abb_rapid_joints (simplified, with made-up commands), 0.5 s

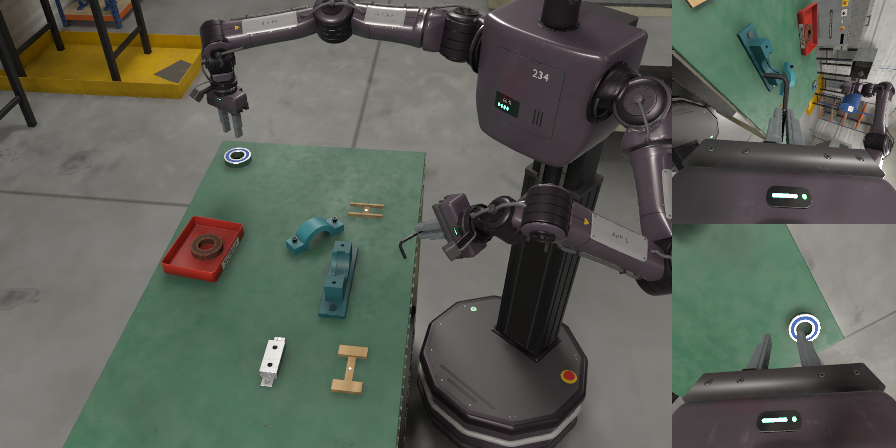R joints 101 58 -128 29 -81 28 -129, 455 -673 143, 0 1 -100, 18 -98 -1, 36. L joints 39 39 -25 112 -80 3 143, 461 33 241, 9 -81 -58, 2 -58 81, 6. Torso joints 782. Base. Camera 1173 650 1076, -47 -59 -66, -76 65 -4
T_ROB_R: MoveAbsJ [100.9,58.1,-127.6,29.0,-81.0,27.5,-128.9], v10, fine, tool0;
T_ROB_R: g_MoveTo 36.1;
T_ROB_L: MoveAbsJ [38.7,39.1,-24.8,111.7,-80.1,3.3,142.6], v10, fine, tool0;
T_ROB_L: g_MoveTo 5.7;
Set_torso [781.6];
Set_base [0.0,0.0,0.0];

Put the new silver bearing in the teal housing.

T_ROB_R: MoveAbsJ [100.9,57.7,-127.5,29.2,-81.1,27.2,-128.5], v100, fine, tool0;
T_ROB_L: MoveAbsJ [38.6,39.3,-24.8,110.9,-80.1,3.7,142.0], v100, fine, tool0;
T_ROB_L: g_MoveTo 0.0;
Set_base [-32.8,-29.2,0.0];
